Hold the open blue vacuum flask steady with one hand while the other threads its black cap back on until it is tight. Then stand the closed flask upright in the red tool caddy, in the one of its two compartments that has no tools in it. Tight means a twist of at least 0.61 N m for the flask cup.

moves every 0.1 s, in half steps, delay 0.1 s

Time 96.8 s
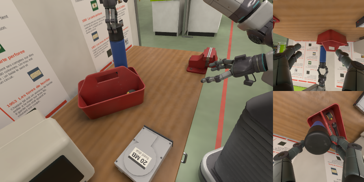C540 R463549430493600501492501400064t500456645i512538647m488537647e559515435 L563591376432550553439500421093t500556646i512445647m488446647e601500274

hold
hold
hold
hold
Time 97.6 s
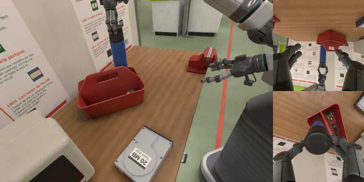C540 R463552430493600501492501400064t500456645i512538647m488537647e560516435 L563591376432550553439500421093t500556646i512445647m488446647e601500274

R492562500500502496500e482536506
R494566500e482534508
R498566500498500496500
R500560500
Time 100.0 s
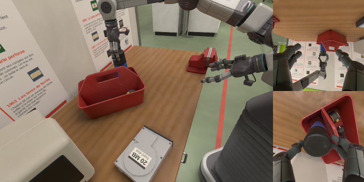C540 R460585431499600500492500400075t500451645i512544647m488543647e556527440 L563592376432550553439500421093t500556646i512445647m488446647e601500274

R504474498t500494500
R506460498t500501500
R516442496
R528432493
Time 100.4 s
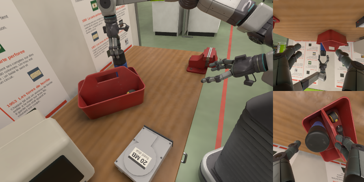C540 R461577431498600500492500400092t500444645i512554647m488553647e557524439 L562591376432550553439500421093t500556646i512445647m488446647e601500274

R552444489
R574462486e551474549
R584472484
R580478484
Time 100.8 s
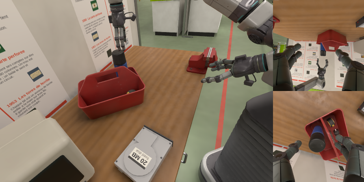C540 R474568429498600500492500400092t500445645i512554647m488554647e568518449 L563591376432550553439500421093t500556646i512445647m488446647e601500274

R566482486
R546486491
R524490493
R510494496
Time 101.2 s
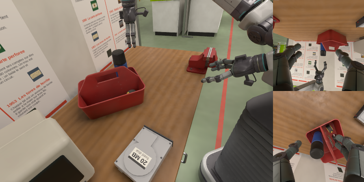C540 R485565427498600500492500400092t500445645i512554647m488554647e575516455 L563591376432550553439500421093t500556646i512445647m488446647e601500273

hold
hold
hold
hold
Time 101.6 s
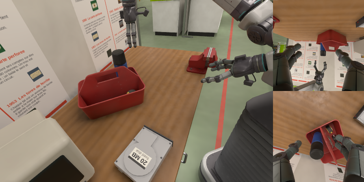C540 R485565427499600500491500400092t500445645i512554647m488554647e575516455 L563591376432550553439500421093t500556646i512445647m488446647e601500273

R504496500
R504494500
hold
hold
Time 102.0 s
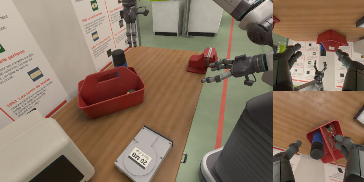C540 R485565427499600500491500400092t500445645i512554647m488554647e575516455 L563591376432550553439500421093t500556646i512445647m488446647e601500273

hold
hold
hold
hold
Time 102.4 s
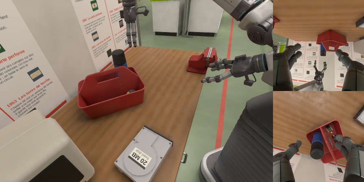C540 R485565427499600500491500400092t500445645i512554647m488554647e575516455 L563591376432550553439500421093t500556646i512445647m488446647e601500273

hold
hold
hold
hold
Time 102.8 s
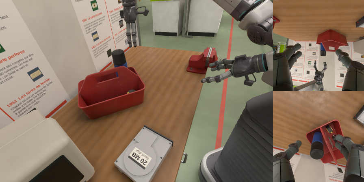C540 R485565427499600500492500400092t500445645i512554647m488554647e575516455 L563591376432550553439500421093t500556646i512445647m488446647e601500273

hold
hold
hold
hold
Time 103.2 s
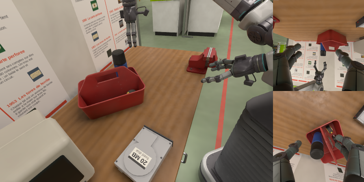C540 R485565427499600500492500400092t500445645i512554647m488554647e575516455 L563591376432550553439500421093t500556646i512445647m488446647e601500273

hold
hold
hold
hold
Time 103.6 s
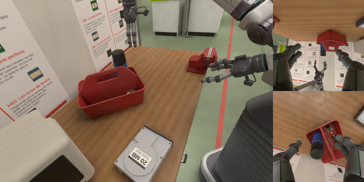C540 R485565427499600500492500400092t500445645i512554647m488554647e575516455 L563591376432550553439500421093t500556646i512445647m488446647e601500273

done
